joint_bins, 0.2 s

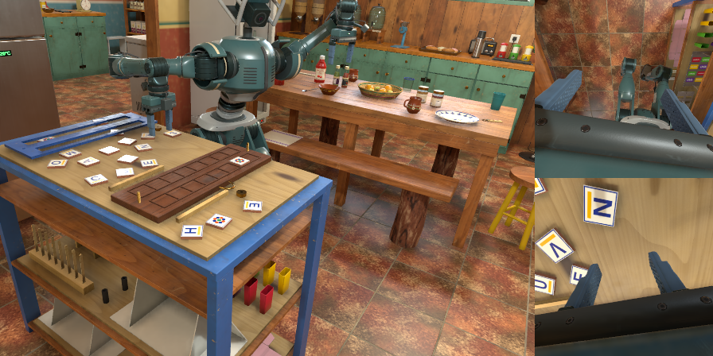R joints 94 127 -83 128 -85 99 -13, 179 -501 97, 1 1 -100, -25 97 0, 66. L joints 153 49 -119 108 -47 100 -128, 349 228 310, 0 0 -100, 0 -100 0, 110. Torso joints 339. Base. Camera 1346 -1134 557, -64 64 -43, 68 73 7

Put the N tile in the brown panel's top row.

125 155 126 121 125 123 143 153 128 128 128 128 128 128 128 255 128 128 128 128
